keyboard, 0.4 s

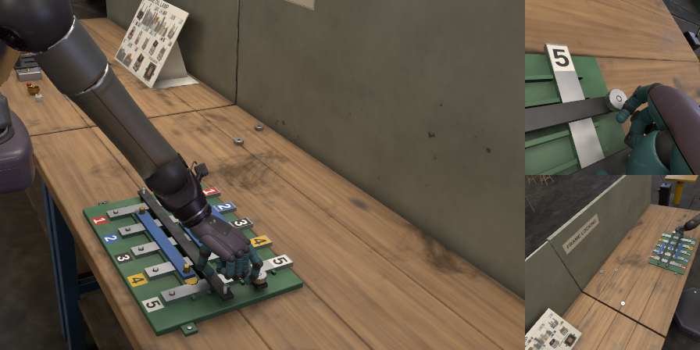R -30 665 888, 1 100 -1, 96 -1 -27, 38, tips 15 10 114, 14 84 115, 7 44 74, -10 40 66, -21 39 59. Base. Camera 702, 2 45 89, 100 -5 0

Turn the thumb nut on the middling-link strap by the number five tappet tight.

> d27 w5 x1 index 1 0 0 B 0 1 0.1
